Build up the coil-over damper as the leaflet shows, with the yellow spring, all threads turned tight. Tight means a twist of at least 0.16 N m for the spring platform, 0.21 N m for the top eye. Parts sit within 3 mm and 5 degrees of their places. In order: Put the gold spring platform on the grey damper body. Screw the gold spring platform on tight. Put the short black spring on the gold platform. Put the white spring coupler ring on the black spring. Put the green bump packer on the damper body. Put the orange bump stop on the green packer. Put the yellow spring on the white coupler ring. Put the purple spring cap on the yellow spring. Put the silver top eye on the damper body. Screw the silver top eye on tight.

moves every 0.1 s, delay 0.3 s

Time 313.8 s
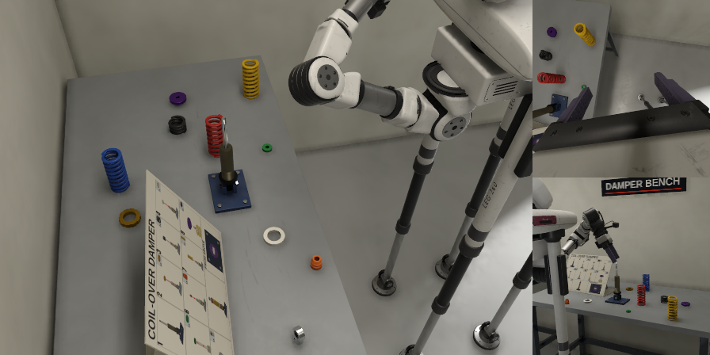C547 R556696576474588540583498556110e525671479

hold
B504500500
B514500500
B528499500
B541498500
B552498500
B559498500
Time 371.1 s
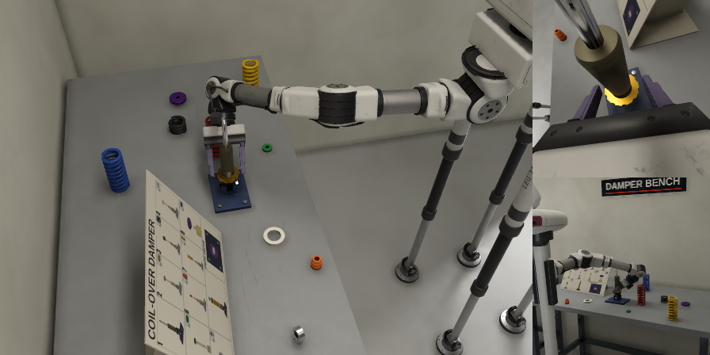C547 R473767503514563424402501482072e540704500

hold
hold
hold
hold
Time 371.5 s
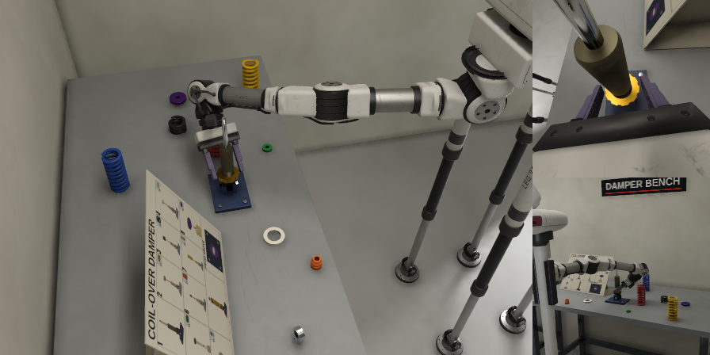C547 R474767503530563429408501461059e538711511

R499500500500501500500
R499500500500507500490
R498500499500514501500
R498500499500523501500
R497500499500531501500
R497500500500536501500
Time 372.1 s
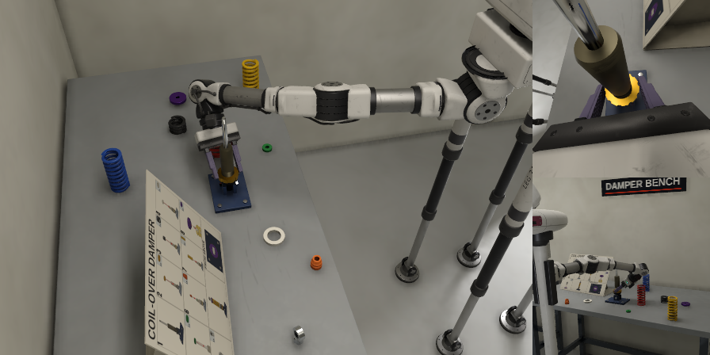C547 R474767503527563427406501465057e539710509

R497500500500538500500
R497500500500539500500
R497500501500538500500
R497500501500538500500e523474464
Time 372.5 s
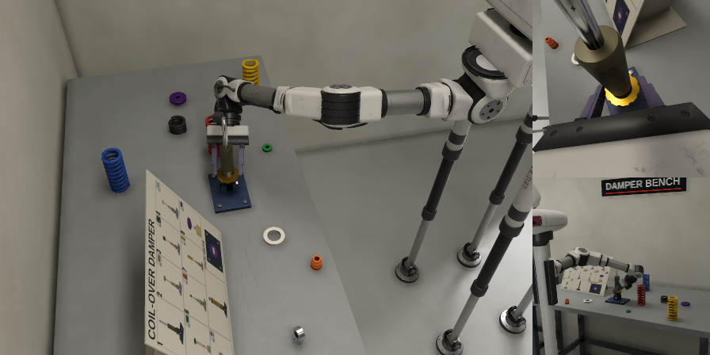C547 R473767502494563423400501508057e542699493

R497501501500538500500e527483458
R498500502500538500500e530494454
R498500502500538500500
R498500502501538500500
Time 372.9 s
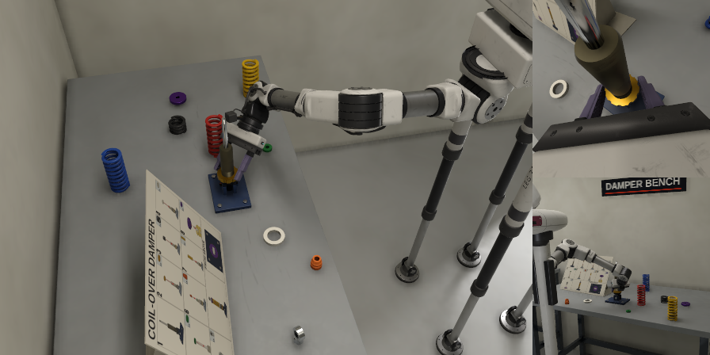C547 R472767503453564439421501561057e551688477

R499500502500538500500e537504459
R499500503500538500500e538514459
R499500503500538500500
R499501503500538500500e519480492
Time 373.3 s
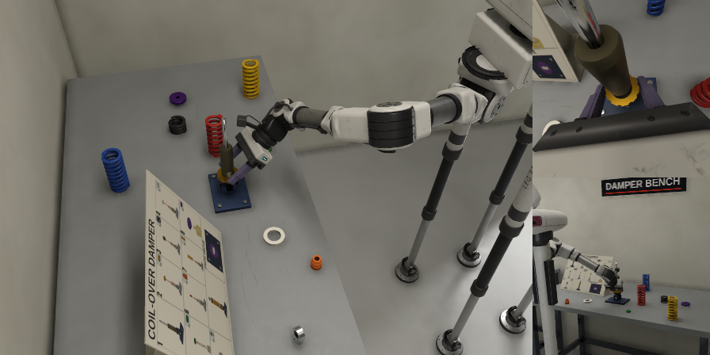C547 R472767504427564475467500594057e565684458

R500501503500538500500
R500501503500536500500
R500500502500532500500
R500500502499525500500
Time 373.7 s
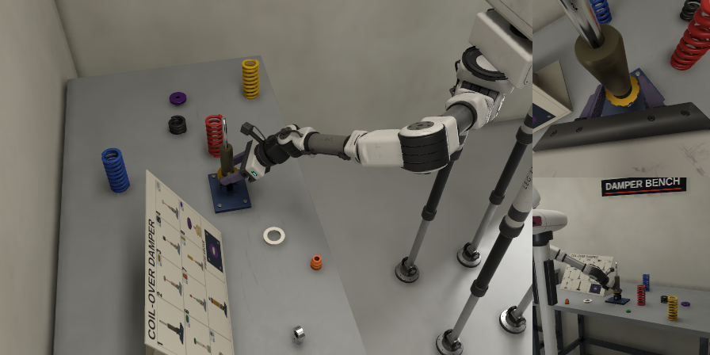C547 R472767505425564519524500597057e578684447

R500500502499517500515e489494514
R500500501499508500500
hold
hold
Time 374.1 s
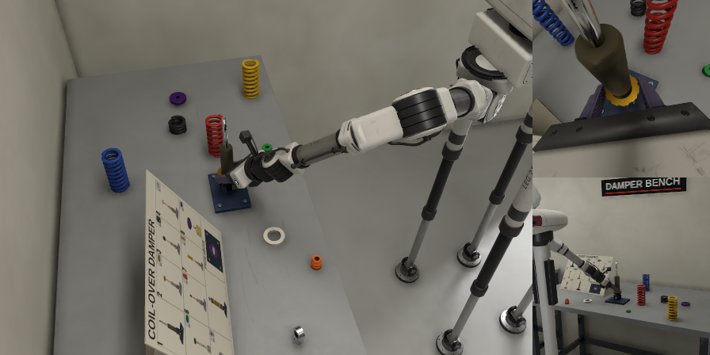C547 R472767506442564551566499575057e573672456

R498499500500500500500
R498500499
hold
hold
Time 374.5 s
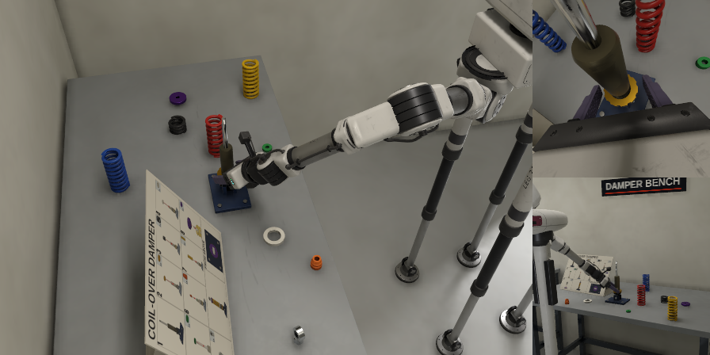C547 R472767506446564555571500570072e572672458

hold
R499500500500493500500
R499500500500485501500
R499500499500476501500
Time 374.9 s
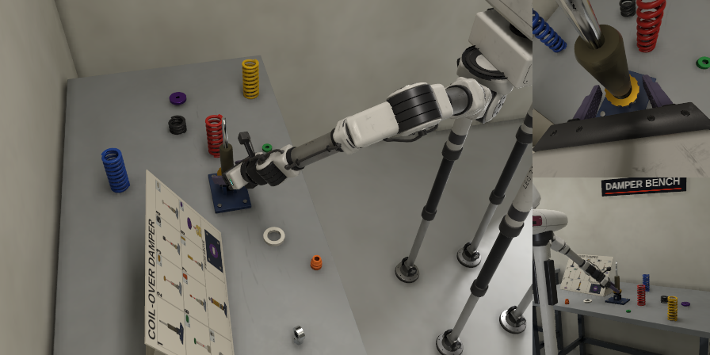C547 R472767506447564555572499570072e572672458

R499500498500469500500
R499500498500465499500e514548468
R499500497500463499500e502550480
R499499496499461500500e487538498
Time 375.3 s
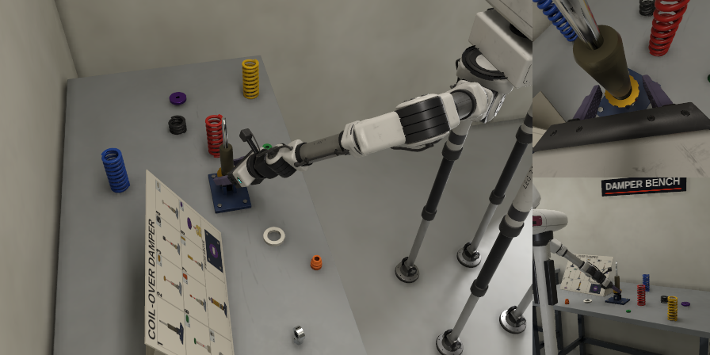C547 R471767506433563539551500586072e575674453

R500499497499460501500e473521515
R500500498500460501500e464509528
R499500498500460501500
R500500497499460500500
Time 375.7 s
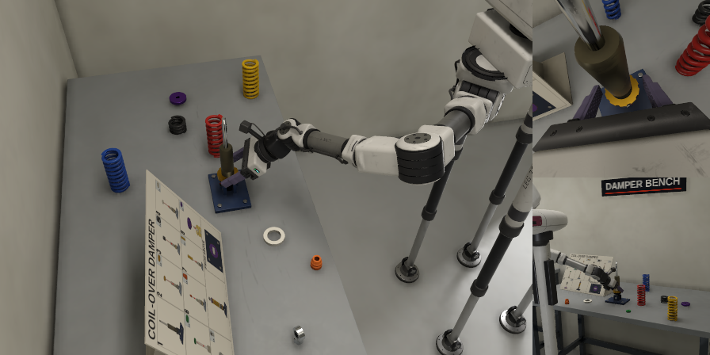C547 R471767505424564498498500600072e576693445

R501500498499460500500e462512543
R501500499499460500500
R501500499499460500500
R501501499499460500500
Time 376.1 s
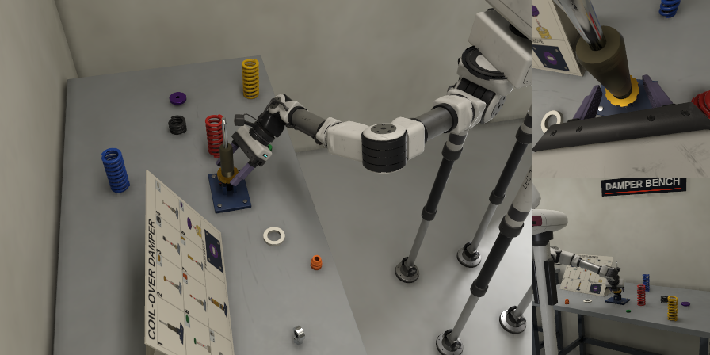C547 R472767503437564456443500582072e561698458

R502501499499460500500e475502553
R503501500499460499500e479490558
R502498500500461500500e482496557
R501498501500464501500
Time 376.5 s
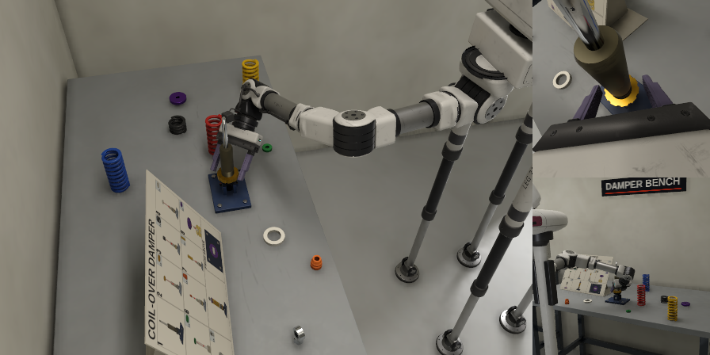C547 R472768503473564428407500536072e548705477

R501499501500467501500
R501500500500473500500
R501501499500480500478
R501500499499488500500e499511529
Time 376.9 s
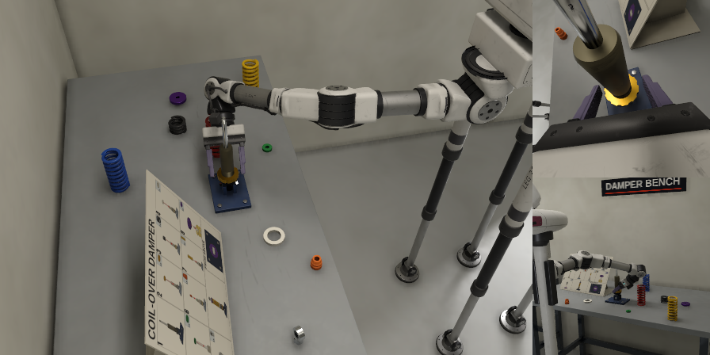C547 R473767503515563424402500480072e540705500

hold
R499499500
hold
hold
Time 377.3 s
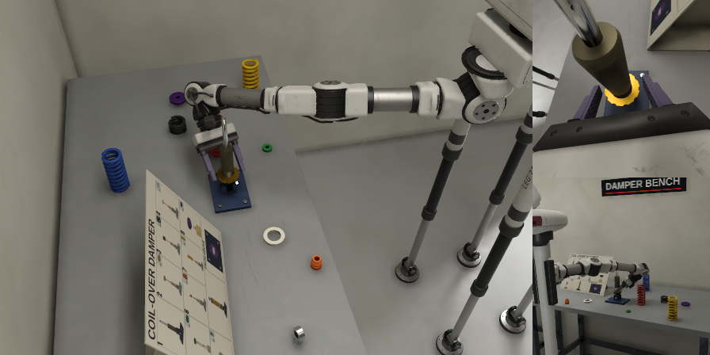C547 R474767503535563430410501456065e538713516

hold
R499500499500504500490
R499500499500510500500
R498500499500519501500
R497500499500527500500
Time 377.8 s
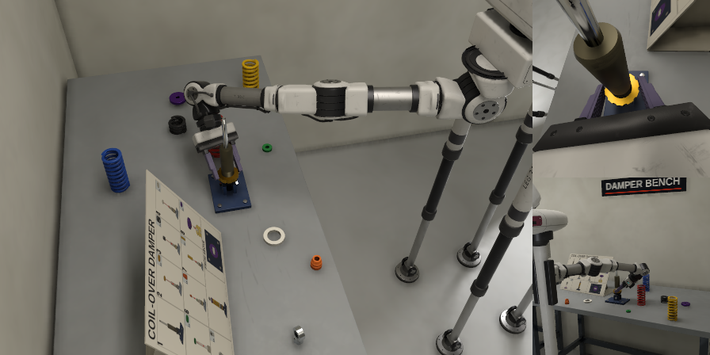C547 R474767503534563430410501456057e538713517

R497500499500532500500
R497500499501536500500
R497500499501538500500
R497500500500539500500
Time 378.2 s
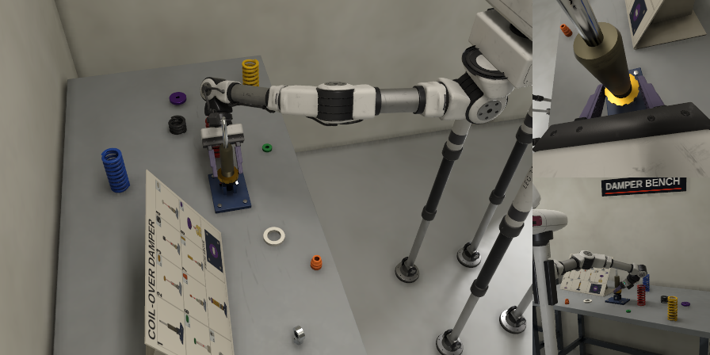C547 R473767503511563423401501486057e539705503

R497500500500539500500
R497500501500539500500
R497500501500538500500e527489454
R497500501500538500500
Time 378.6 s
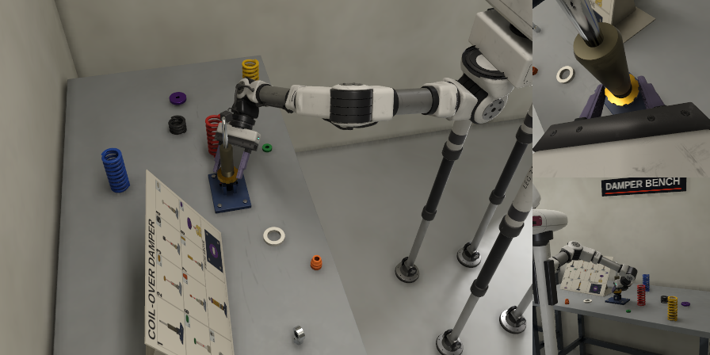C547 R473767503468563429409501542057e546692486

R497500502500539500500e533497454
R497500502500539500500e536502454
R498500502500539500500
R498500502500539500500e537508462
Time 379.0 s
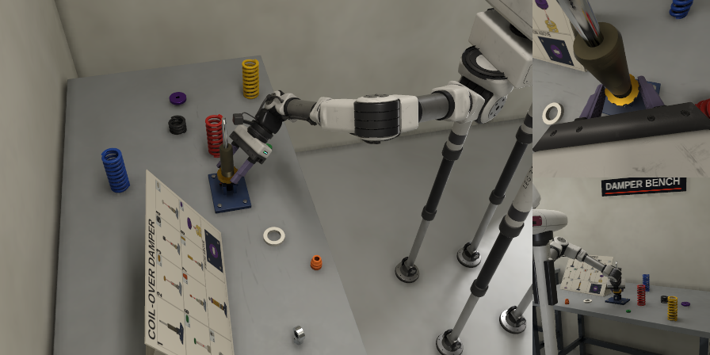C547 R472767503438564454440501580057e557685468

R499500503500538500500e534508468
R499500503500538500500
R499500503500538500500
R500500503500536500500
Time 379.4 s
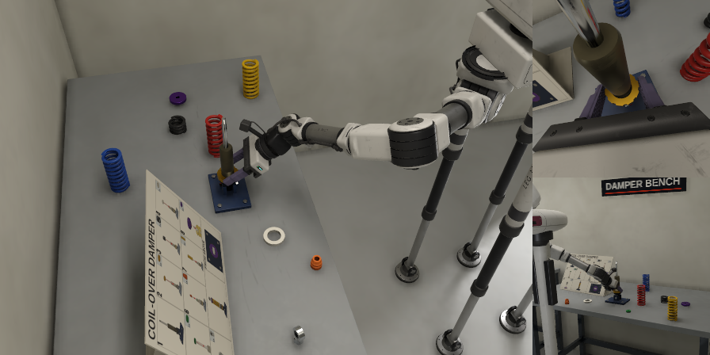C547 R472767504423564501502500600057e572687450

R500500503500530501500e485465530
R500500502500521501500
R500499502500513500515
R499499501500506500500
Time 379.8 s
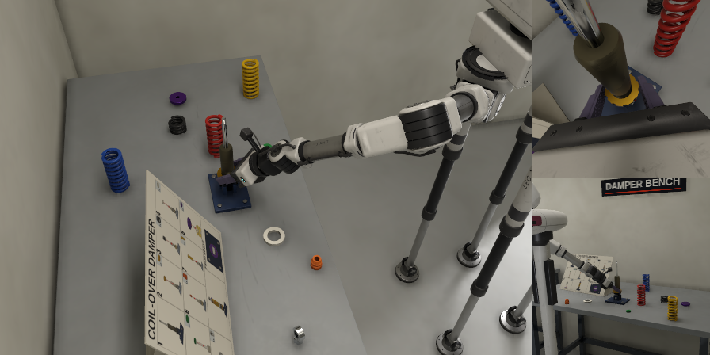C547 R472768505435564541553500585057e577676451

hold
hold
hold
hold
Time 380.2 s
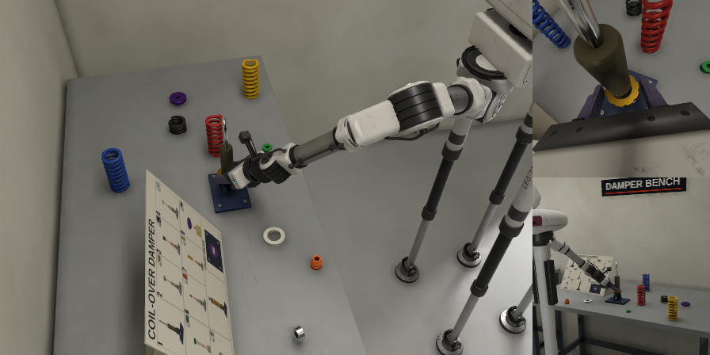C547 R472767506443564552567500574069e572671458

R500500500
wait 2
R500500500500494500500
R499500499500486500500
R499501499500476500500
R499501499500469500500e518546463
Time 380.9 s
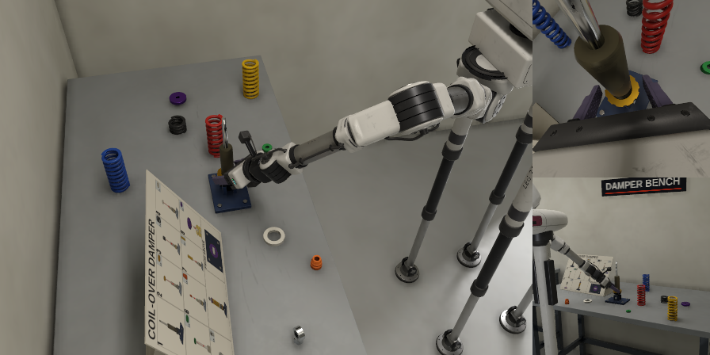C547 R472767506442564551566500575072e572671458

R500500497499464500500e509550473
R499498496499462501500
R499498497500461501500e480531506
R499500497500461500500
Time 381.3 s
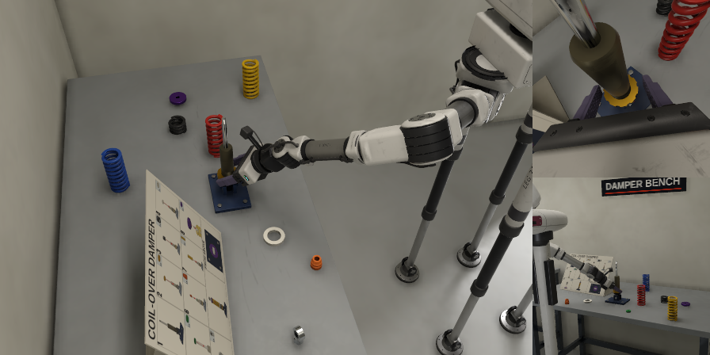C547 R471768506428564526533500594072e578681447

R500500498500461500500
R501501498500461500500e461512536
R501501498499461500500
R501501499499461500500
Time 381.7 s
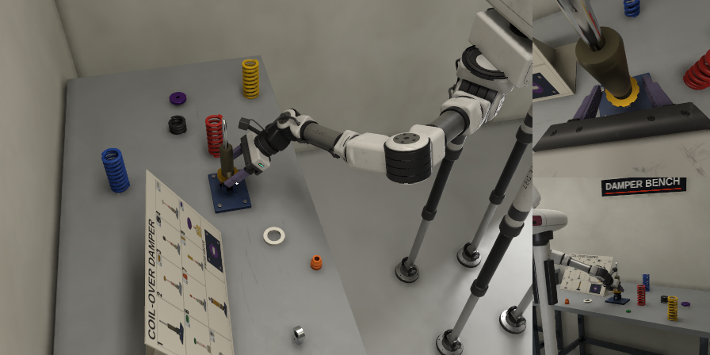C547 R471767504425564482477500597072e572696448

R501501499499461500500
R501501499499461500500
R502501499500461500500e473507549
R503501500500461499500e477492553
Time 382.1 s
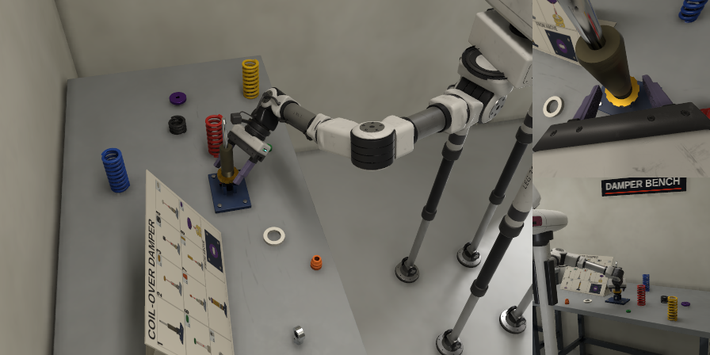C547 R472767503447564444428500569072e556702463

R502499500499463500500e480487556
R502499501499467500500e485494551
R501499501500475500500
R501499501500484500478
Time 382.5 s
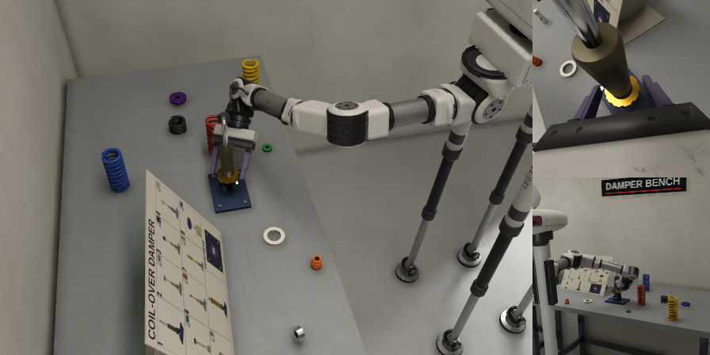C547 R473768502487564424402501518072e545704484

R501500500500492500500
hold
hold
hold
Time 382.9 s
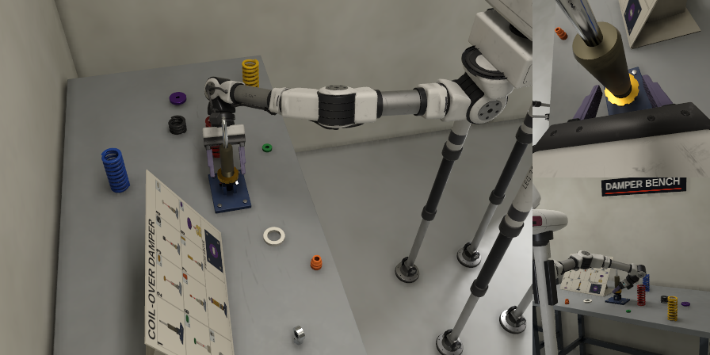C547 R473767503512563423401501485072e540705500

hold
R500500500500501500500
R499500500500507500490
R499500499500515500500
R498500499500525500500
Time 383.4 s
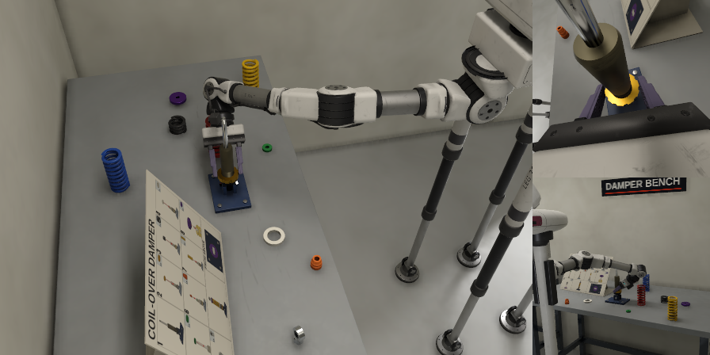C547 R473767503512563423401501484057e540705501

R497500500500532500500
R497500500500537500500
R497500500500539500500
R497500501500539500500e523473462
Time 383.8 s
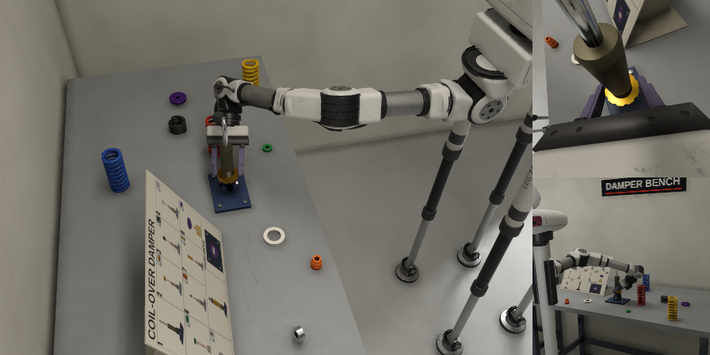C547 R473767503496563423400501506057e542700493

R497500501500538500500
R498501501500536500500e527489460
R498500502500533500500e529499458
R498500502500528500500
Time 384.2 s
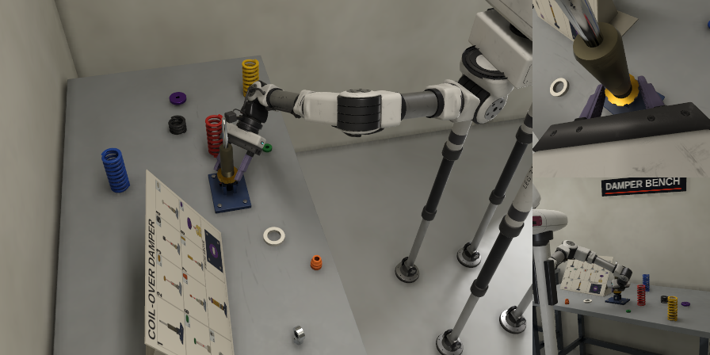C547 R472767503455563437419501559057e550689477

R499500502501523500500
R499500501501520500500
R499500501500518500500
R499500502500517500500e516501483
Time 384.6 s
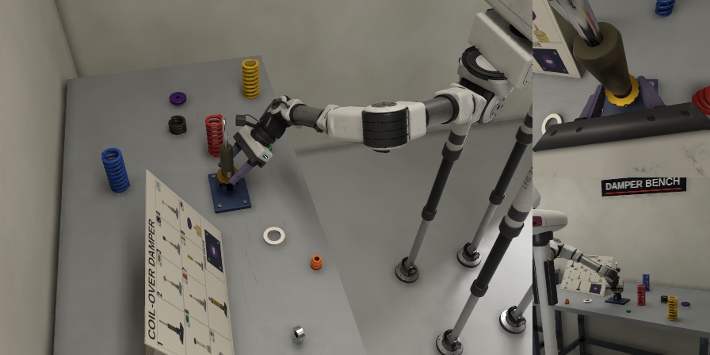C547 R472767504431563466457501590057e562686461

R500500502500514500500e515509482
R500500501500508500500
hold
hold
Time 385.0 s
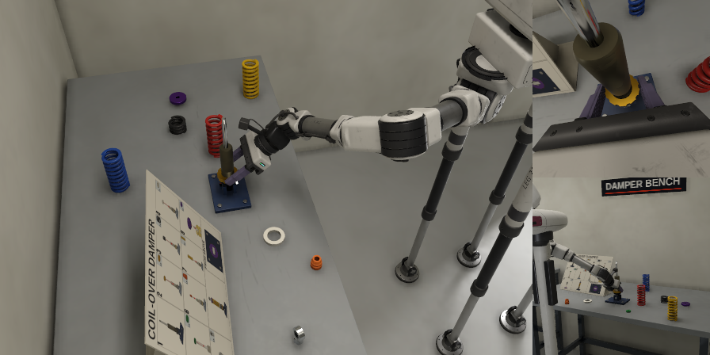C547 R471768504424564486482500598057e569686453

R499500501500501500518
hold
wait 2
R500500499
hold
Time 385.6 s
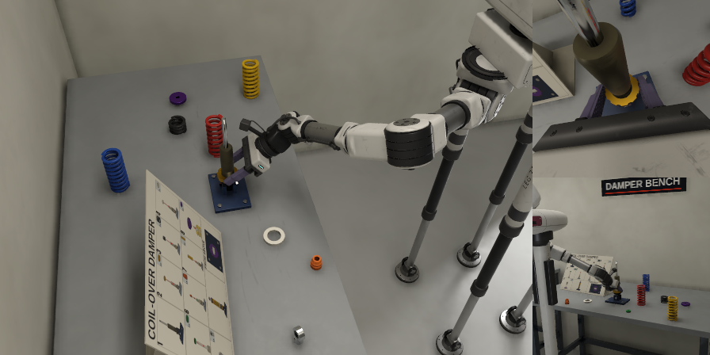C547 R472768504423564491488500599056e571688451

R501499499
R508496501
R517491503
R524484510e512494492
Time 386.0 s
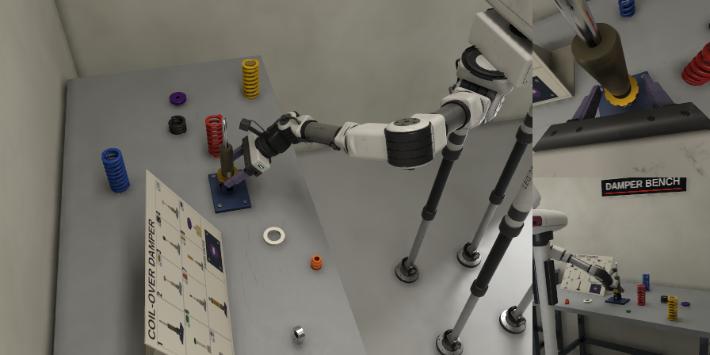C547 R472767504423564491489500599074e571687451

R525478520500500501500e508499494
R511478533
R495481543500499502503
R486482549500499503500e468497531
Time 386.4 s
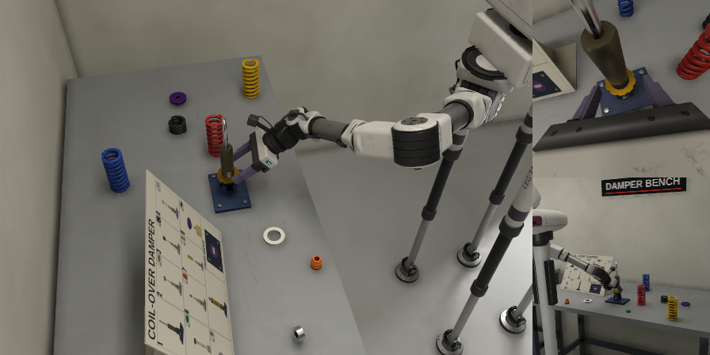C547 R478763506423564491489500599074e575685449

R484482549499499503500
R484481549499499502500
R484483549500499502500e472499537
R482486548500499503500e473500540
